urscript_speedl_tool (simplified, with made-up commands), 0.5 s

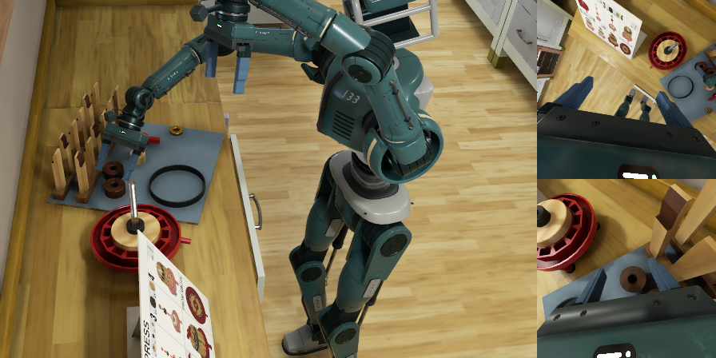R -332 1227 1361, -29 70 -65, -92 0 40, 75. L -35 766 1142, -7 94 -34, -51 26 82, 110. Base. Camera 2239, 5 67 74, 100 -7 0

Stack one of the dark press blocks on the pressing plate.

right: speedl(in_tool([-0.008, 0.005, 0.003, 0.00, 0.00, -0.01]), a=5)
right: rq_move(82)
left: speedl(in_tool([0.000, 0.000, 0.000, 0.00, 0.00, 0.00]), a=5)
left: rq_move(0)
set_base([0.000, 0.000, 0.000])
